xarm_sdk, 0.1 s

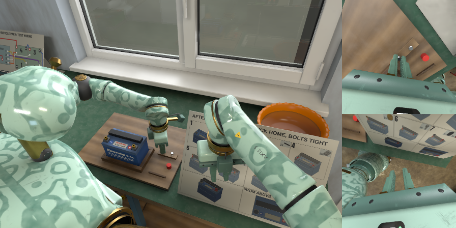R 402 -263 228, 0 -1 -100, 63 -77 1, 21. L 503 32 47, 0 0 -100, -72 -69 0, 9. Base. Camera 56 -415 772, 57 49 -66, 60 -80 -8
right.set_servo_cartesian([401.5, -262.8, 228.0, 179.7, 0.1, 39.3])
right.set_gripper_position(163)
left.set_servo_cartesian([502.9, 31.7, 46.7, 179.8, -0.1, -46.0])
left.set_gripper_position(70)
base.move(0.0, 0.0, 0.0)

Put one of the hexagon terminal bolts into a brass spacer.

right.set_servo_cartesian([401.6, -262.6, 228.0, 179.7, 0.1, 39.3])
left.set_servo_cartesian([503.3, 31.8, 48.3, 179.8, -0.1, -46.0])
left.set_gripper_position(0)
base.move(0.1, -0.1, 0.0)
